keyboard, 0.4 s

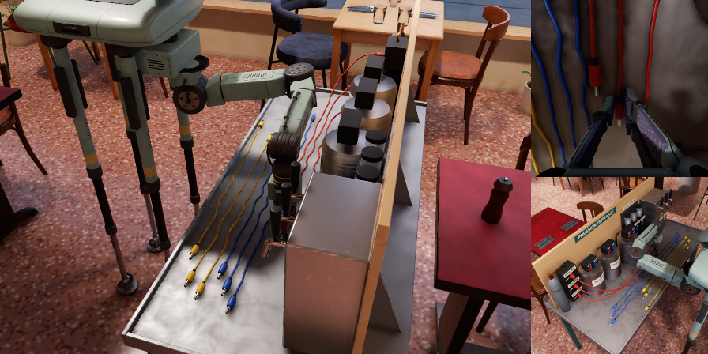R 51 897 934, 2 99 -11, 97 -4 -24, 15. Base. Camera 922, 0 62 79, 100 0 0

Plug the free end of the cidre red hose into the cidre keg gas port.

> a4 r53 w27 q11 x15
